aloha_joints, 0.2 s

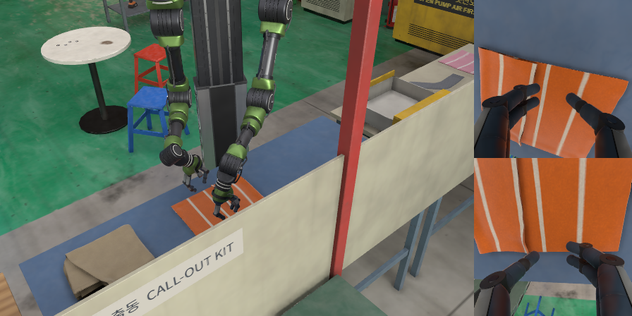R joints 14 -14 98 41 -112 58, 314 -192 86, -6 15 -99, 40 -90 -16, 41, tips 0 -30 145, 12 28 146, -12 28 146. L joints -34 25 55 16 -54 148, 522 -99 86, -10 16 -98, 48 -86 -19, 40, tips 0 29 146, 12 -28 147, -12 -28 146. Torso joints 802. Base. Camera 1857 -292 1367, -79 14 -60, 21 98 -4
[-0.601, 0.432, 0.952, 0.277, -0.944, 2.575, 0.32, 0.000, 0.029, 0.146, 0.012, -0.028, 0.147, -0.012, -0.028, 0.146, 0.241, -0.245, 1.704, 0.710, -1.963, 1.015, 0.32, 0.000, -0.030, 0.145, 0.012, 0.028, 0.146, -0.012, 0.028, 0.146, 0.802, 0.000, 0.000, 0.000]

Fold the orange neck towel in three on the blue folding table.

[-0.613, 0.450, 0.948, 0.305, -0.887, 2.574, 0.31, 0.000, 0.029, 0.145, 0.012, -0.028, 0.146, -0.012, -0.028, 0.146, 0.263, -0.233, 1.750, 0.636, -1.985, 1.006, 0.32, 0.000, -0.030, 0.145, 0.012, 0.028, 0.146, -0.012, 0.028, 0.146, 0.802, 0.000, 0.000, 0.000]
